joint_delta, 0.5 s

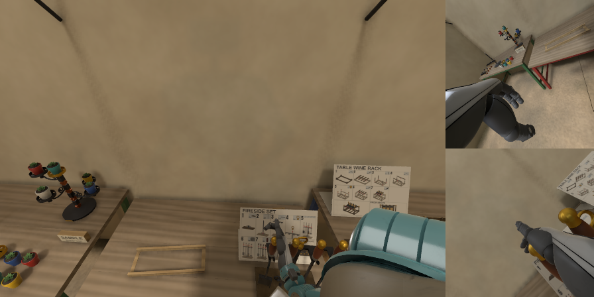R joints -25 32 -20 72 69 59 66, 300 -433 1062, 97 24 0, 24 -97 0, 0, tips 65 96 80, 23 80 105, 5 84 111. L joints -63 33 12 104 48 -8 -13, 95 420 983, 0 0 -100, -100 0 0, 49, tips 15 -15 124, 21 -79 126, 4 -79 125. Torso joints 627. Base. Head -41 33. Camera 80 -58 1705, 64 -55 -54, -65 -76 0

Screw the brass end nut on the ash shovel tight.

R503534472484464498557500t500500499i500500500m500501500 L500499501501499499500500t500501500i500500500m500500500 B500500500 E500500
